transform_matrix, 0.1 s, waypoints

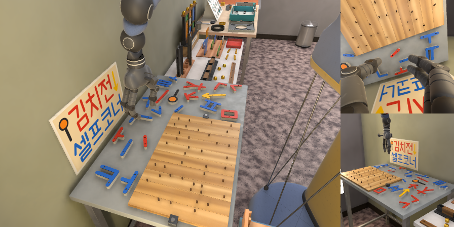R 819 -24 215, 1 1 -100, 65 76 2, 67, tips 0 -52 177, 15 38 178, -15 38 178. Base. Camera 685 655 724, 4 -78 -62, -100 0 -5
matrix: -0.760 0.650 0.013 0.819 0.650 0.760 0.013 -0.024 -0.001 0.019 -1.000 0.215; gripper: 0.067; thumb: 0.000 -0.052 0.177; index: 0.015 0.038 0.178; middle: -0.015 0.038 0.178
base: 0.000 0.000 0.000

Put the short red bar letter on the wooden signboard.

matrix: -0.591 0.806 0.028 0.824 0.807 0.591 0.016 -0.033 -0.003 0.032 -0.999 0.172; gripper: 0.038; thumb: 0.000 -0.033 0.177; index: 0.015 0.026 0.178; middle: -0.015 0.026 0.178
base: 0.000 0.000 0.001
